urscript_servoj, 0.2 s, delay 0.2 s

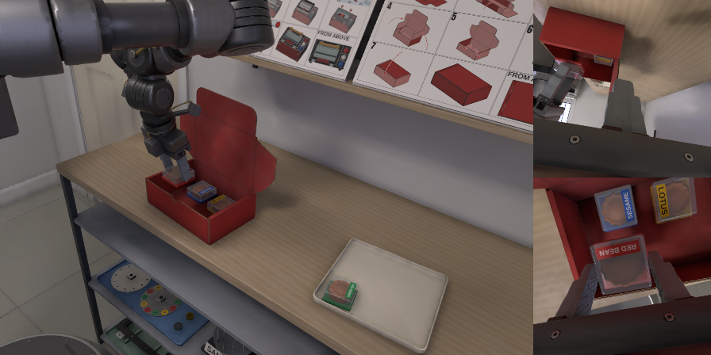R joints 93 23 -118 127 -69 -30 12, 440 -179 911, 28 0 -96, -1 -100 0, 58. L joints 69 27 -81 88 -47 10 56, 553 7 959, 0 -77 -64, 100 -1 0, 0. Torso joints 797. Base. Camera -77 -866 1417, 67 53 -52, 65 -75 7
servoj([1.6211, 0.3989, -2.0668, 2.2098, -1.2068, -0.5153, 0.2069]) # right
rq_move(122) # right
servoj([1.2129, 0.4722, -1.4168, 1.5342, -0.8164, 0.1773, 0.9696]) # left
rq_move(255) # left
set_torso([0.797])
set_base([0.000, 0.000, 0.0000])

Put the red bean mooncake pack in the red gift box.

servoj([1.4640, 0.3970, -2.1163, 2.0679, -1.0987, -0.6379, 0.0552]) # right
rq_move(129) # right
servoj([1.2162, 0.4753, -1.4141, 1.5415, -0.8190, 0.1766, 0.9750]) # left
set_torso([0.794])
set_base([0.000, 0.000, -0.0002])
